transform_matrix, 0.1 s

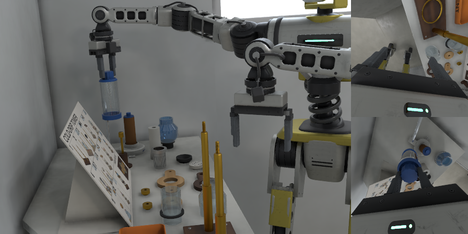R 53 -751 1086, 0 0 -100, -98 22 0, 41. L 396 -77 988, 0 0 -100, 0 -100 0, 110. Base. Camera 1346 215 1307, -85 -46 -24, -46 89 -6
right matrix: -0.216 -0.976 -0.001 0.053 -0.976 0.216 0.002 -0.751 -0.001 0.002 -1.000 1.086; gripper: 0.041
left matrix: 1.000 0.001 0.000 0.396 0.001 -1.000 0.000 -0.077 0.000 0.000 -1.000 0.988; gripper: 0.110
base: 0.000 0.000 0.000

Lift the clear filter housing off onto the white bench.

right matrix: -0.217 -0.976 0.000 0.078 -0.976 0.217 0.000 -0.756 0.000 0.000 -1.000 1.043; gripper: 0.031
